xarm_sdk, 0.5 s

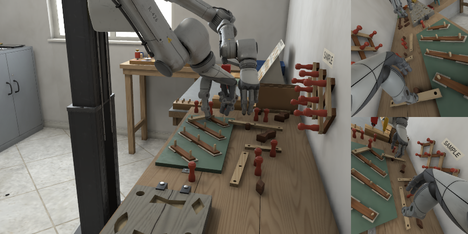R 404 -371 1002, 0 0 -100, 74 67 0, 45, tips 14 20 134, 26 82 135, 7 81 135, -11 44 71. L 506 -52 918, -1 0 -100, -15 99 0, 64, tips 12 -11 134, 26 -91 135, 7 -91 135, -11 -43 71. Camera 413 -1218 1275, -14 94 -33, 99 14 0
right.set_servo_cartesian([404.1, -371.0, 1001.6, 179.8, 0.0, 131.9])
right.set_gripper_position(372)
right.move_thumb(13.6, 19.8, 133.8)
right.move_index(25.6, 81.5, 135.3)
right.move_middle(6.6, 81.3, 135.2)
right.move_ring(-10.6, 43.7, 70.8)
left.set_servo_cartesian([505.6, -52.2, 918.2, 179.9, -0.3, -171.6])
left.set_gripper_position(528)
left.move_thumb(12.0, -10.6, 134.2)
left.move_index(25.6, -91.2, 135.4)
left.move_middle(6.6, -91.2, 135.2)
left.move_ring(-10.8, -43.1, 71.2)

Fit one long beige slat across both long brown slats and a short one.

right.set_servo_cartesian([404.0, -371.0, 1001.6, 179.7, -0.1, 131.9])
right.move_thumb(13.2, 19.2, 133.8)
right.move_index(25.6, 81.5, 135.4)
right.move_middle(6.6, 80.6, 135.2)
right.move_ring(-10.6, 43.9, 70.6)
left.set_servo_cartesian([553.3, -33.8, 904.0, 179.9, -0.3, -184.4])
left.set_gripper_position(534)
left.move_thumb(11.6, -10.3, 134.2)
left.move_index(25.6, -91.6, 135.4)
left.move_middle(6.6, -91.6, 135.2)
left.move_ring(-10.8, -42.9, 71.1)
